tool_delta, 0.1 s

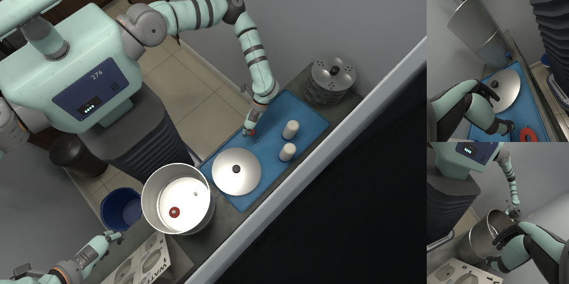R -295 610 -28, 0 100 0, 60 0 80, 24, tips 13 21 104, 18 58 105, 3 58 106. L 72 881 395, -7 100 4, 35 -1 94, 29, tips 13 -10 104, 12 -69 105, 5 -36 62. Base. Camera 989, -7 93 36, 100 7 0

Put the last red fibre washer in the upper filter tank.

R500500500500500500501t501500500i500500500m500500500 L490525530499502487501t500500500i500500500m500500500 B500500500
